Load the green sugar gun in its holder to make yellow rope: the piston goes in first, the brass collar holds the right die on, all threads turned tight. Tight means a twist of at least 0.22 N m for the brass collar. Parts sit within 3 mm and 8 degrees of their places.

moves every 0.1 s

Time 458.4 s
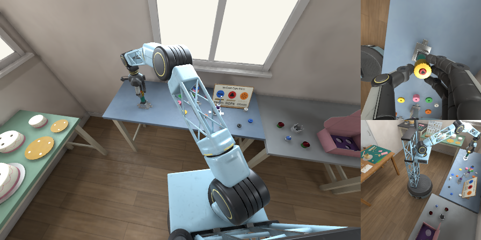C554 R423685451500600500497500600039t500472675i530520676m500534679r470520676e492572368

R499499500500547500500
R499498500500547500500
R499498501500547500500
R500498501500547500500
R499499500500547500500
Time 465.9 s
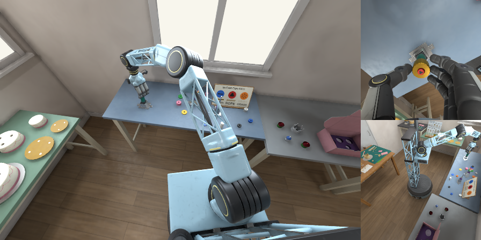C554 R422685451500600500570500429042t500467676i530528678m500532678r470528678e505580379

R500500501500493501500t500501500i500500499m500498499r500501500e522522517
Rt500513495i500497498m500490497r500496498
Rt500523490i500492496m500479494r500491496
Rt500531486i500486495m500476493r500485495
hold
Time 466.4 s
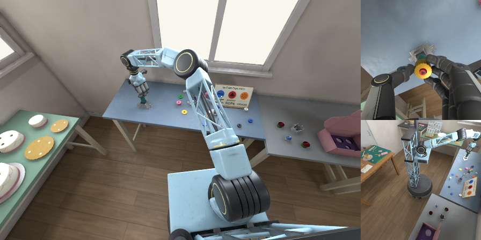C554 R422685452500600500575500434039t500473674i530520675m500535678r470520675e511586383

R501499500500501500500t500528488i500490497m500469491r500491497
R501499500500511500500t500527488i500494499m500465490
R501499500500524500500i500496499r500495499
R501499500500535500500i500497500r500496499
R501499500500541500500
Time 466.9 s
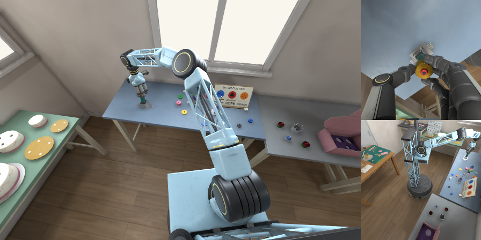C554 R423685452500600499551499414038t500476673i530512674m500537679r470512674e509585382

R501499500501544500500
R501499500501545500500
R501499499501545500500
R501499499500544501500
R500499499500544500500
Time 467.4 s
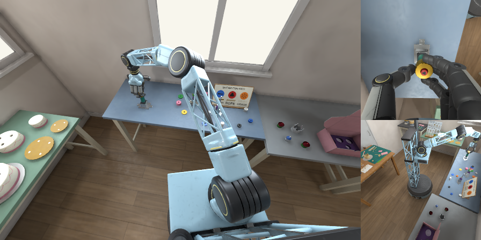C554 R423685452500600499473499404038t500476674i530512674m500537679r470512674e506580379

R500499499501545500500e494493495
R499499498501545500500
R501499498501545500500
R500499499500545499500
R499499499500545499500
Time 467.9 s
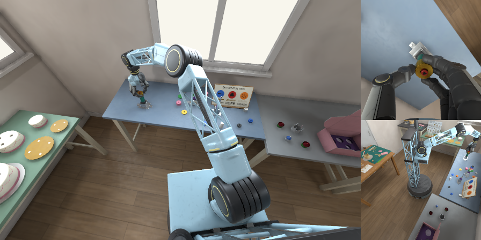C554 R424685451499600499411499454038t500476674i530512674m500537679r470512674e502576376

R500499499501546500500t500527489m500464489r500498500
R499499499501547500500
R499499500500547500500
R498499501500546500500
R498499501500546499500
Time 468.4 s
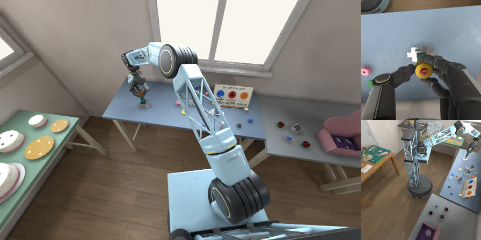C554 R424685450499600500407499536038t500475674i530511674m500537679r470511674e496572371

R498499500500546499500
R498499500500547500500
R498499500500547500500
R498499500500546500500
R498499500500546500500
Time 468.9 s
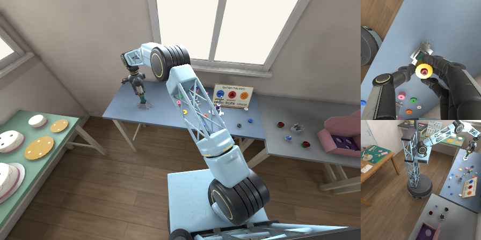C554 R423685450500600500465500594038t500476674i530511674m500537679r470512674e490571367

R499499501500546500500
R499499501500546500500e491500495
R500499501500547500500
R501499502500547500500
R500499502500546500500
